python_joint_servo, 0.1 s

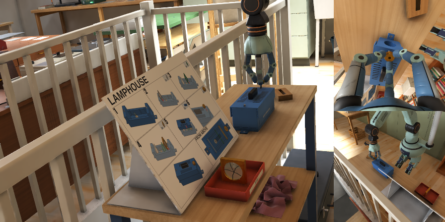R joints -1 18 99 0 52 -166, 470 8 108, -1 1 -100, -97 23 1, 19, tips 0 -17 146, 16 9 146, -15 9 146. Torso joints 188. Base. Camera 12 1350 521, 50 -80 -33, -87 -48 -13
arm.servo_j([-0.013, 0.318, 1.732, 0.004, 0.911, -2.904])
arm.gripper.move(0.019)
arm.move_thumb(0.000, -0.017, 0.146)
arm.move_index(0.016, 0.009, 0.146)
arm.move_middle(-0.015, 0.009, 0.146)
torso.move(0.188)
base.move(0.000, 0.000, 0.000)

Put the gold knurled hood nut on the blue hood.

arm.servo_j([-0.013, 0.326, 1.737, 0.005, 0.899, -2.904])
arm.gripper.move(0.005)
arm.move_thumb(0.000, -0.008, 0.142)
arm.move_index(0.004, 0.002, 0.140)
arm.move_middle(-0.004, 0.002, 0.140)
